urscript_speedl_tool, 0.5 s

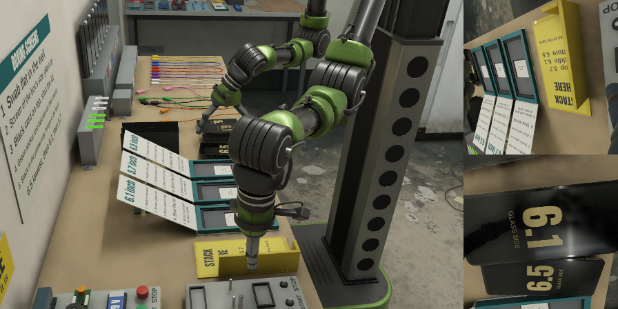R 9 620 1229, 2 100 -1, 99 -2 12, 126, tips 0 -83 141, 12 82 142, -12 83 141. L 76 521 647, 14 77 62, -18 64 -75, 126, tips 0 75 145, 12 -74 147, -12 -74 147. Base. Camera 1463, 2 50 87, 100 -5 0

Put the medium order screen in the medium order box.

speedl(in_tool([-0.221, -0.008, -0.002, 0.01, -0.28, -0.02]), a=5) # right
rq_move(0) # right
set_thumb([0.000, 0.000, 0.000]) # right
set_index([0.000, 0.000, 0.000]) # right
set_middle([0.000, 0.000, 0.000]) # right
speedl(in_tool([0.000, 0.000, 0.000, 0.00, 0.00, 0.00]), a=5) # left
rq_move(0) # left
set_thumb([0.000, 0.000, 0.000]) # left
set_index([0.000, 0.000, 0.000]) # left
set_middle([0.000, 0.000, 0.000]) # left
set_base([0.000, 0.000, 0.000])
